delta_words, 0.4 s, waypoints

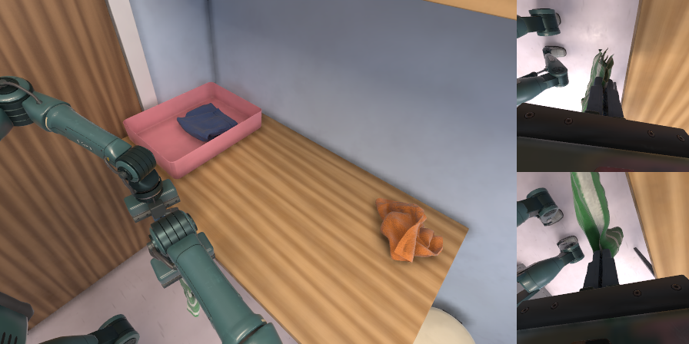R -140 606 257, -4 100 8, 82 -2 57, 2. L -235 617 396, 6 100 -7, 82 -1 57, 4. Base. Camera 1475, 1 72 69, 100 -2 0

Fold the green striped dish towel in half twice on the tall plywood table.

R right 23 down 27 away 23 tipnear 3 tipleft 4 close 2 L right 22 down 28 away 22 tipnear 3 tipleft 5 close 4 B500500500
